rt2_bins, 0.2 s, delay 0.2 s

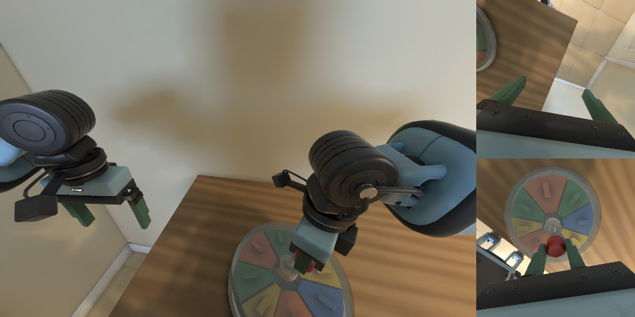R 359 -89 160, 1 0 -100, 86 -51 1, 36. L 349 291 200, 1 1 -100, -12 99 1, 110. Base. Camera 183 14 476, 84 13 -53, 15 -99 0

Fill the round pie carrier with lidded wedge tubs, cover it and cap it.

0 131 133 120 128 128 128 194 128 128 128 128 128 128 0 128 128 128
